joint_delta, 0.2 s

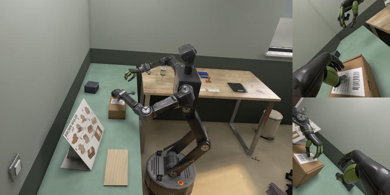R joints 68 80 -77 121 35 -14 49, 515 -238 214, 54 31 -79, 68 40 62, 23, tips 15 28 124, 24 66 126, 6 66 125, -10 40 66, -22 39 59. L joints 65 23 -70 78 89 -37 -27, 577 -53 112, 16 -37 -92, -38 83 -40, 21, tips 15 -28 124, 21 -64 125, 4 -64 125, -12 -65 122, -27 -67 109. Torso joints 458. Base. Camera 357 1644 1130, -1 -87 -50, -100 -4 9

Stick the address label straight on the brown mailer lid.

R499501502503498499502500t500499500i500500500m500500500r500500500l500500500 L504521491555462505560501t501500500i500500500m500501499r500500500l500500500 B500500500
